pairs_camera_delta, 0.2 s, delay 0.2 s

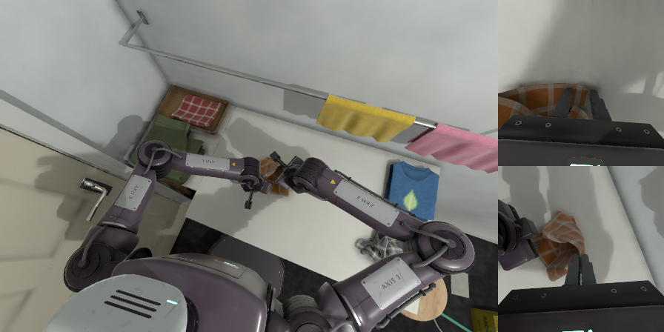R 146 10 856, 1 -14 99, 63 -77 -12, 3. L 45 87 997, 16 14 98, -92 -35 20, 32. Base. Camera 988, -9 -32 -94

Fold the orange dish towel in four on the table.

R: position x=+0 y=+0 z=+0 grip=+3 | L: position x=+0 y=+2 z=+4 rotation rx=+0.1 ry=+0.1 rz=+0.4 | base forward=+0 left=+0 turn_left=+0.0
